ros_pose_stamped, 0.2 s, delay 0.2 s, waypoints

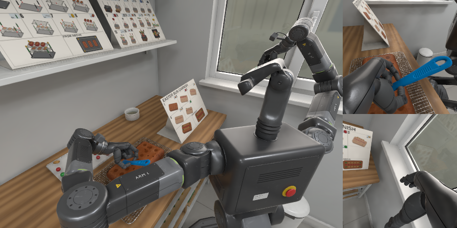R 420 -276 430, 0 0 -100, 100 0 0, 96, tips 15 -12 123, 21 106 124, 4 106 125, -13 107 122, -28 104 102. L 166 442 143, -42 -45 -79, -73 68 0, 6, tips 17 -32 107, 18 -60 108, 7 -45 63, -10 -43 56, -22 -42 51. Base. Camera -334 371 679, 84 -16 -52, -18 -98 0
right_pose: {position: {x: 0.4197, y: -0.2756, z: 0.4300}, orientation: {x: 0.708, y: 0.707, z: 0.000, w: 0.001}}
right_gripper: {position: 0.0960}
right_thumb: {thumb_x: 0.0149, thumb_y: -0.0120, thumb_z: 0.1231}
right_index: {index_x: 0.0211, index_y: 0.1056, index_z: 0.1242}
right_middle: {middle_x: 0.0040, middle_y: 0.1063, middle_z: 0.1253}
right_ring: {ring_x: -0.0125, ring_y: 0.1067, ring_z: 0.1216}
right_little: {little_x: -0.0281, little_y: 0.1044, little_z: 0.1022}
left_pose: {position: {x: 0.1656, y: 0.4420, z: 0.1433}, orientation: {x: 0.378, y: -0.867, z: 0.131, w: 0.297}}
left_gripper: {position: 0.0060}
left_thumb: {thumb_x: 0.0174, thumb_y: -0.0316, thumb_z: 0.1067}
left_index: {index_x: 0.0185, index_y: -0.0601, index_z: 0.1080}
left_middle: {middle_x: 0.0066, middle_y: -0.0451, middle_z: 0.0627}
left_ring: {ring_x: -0.0100, ring_y: -0.0432, ring_z: 0.0557}
left_little: {little_x: -0.0220, little_y: -0.0419, little_z: 0.0508}
base: {forward: 0.0000, left: 0.0000, turn_left: 0.000}

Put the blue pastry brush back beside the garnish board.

right_pose: {position: {x: 0.4185, y: -0.2768, z: 0.4301}, orientation: {x: 0.708, y: 0.707, z: 0.000, w: -0.001}}
left_pose: {position: {x: 0.2262, y: 0.4718, z: 0.1709}, orientation: {x: 0.390, y: -0.879, z: 0.112, w: 0.250}}
left_gripper: {position: 0.0000}
left_thumb: {thumb_x: 0.0172, thumb_y: -0.0369, thumb_z: 0.1031}
left_index: {index_x: 0.0201, index_y: -0.0512, index_z: 0.1033}
left_middle: {middle_x: 0.0067, middle_y: -0.0443, middle_z: 0.0633}
left_ring: {ring_x: -0.0104, ring_y: -0.0426, ring_z: 0.0558}
left_little: {little_x: -0.0216, little_y: -0.0419, little_z: 0.0508}
base: {forward: 0.0007, left: -0.0004, turn_left: -0.001}
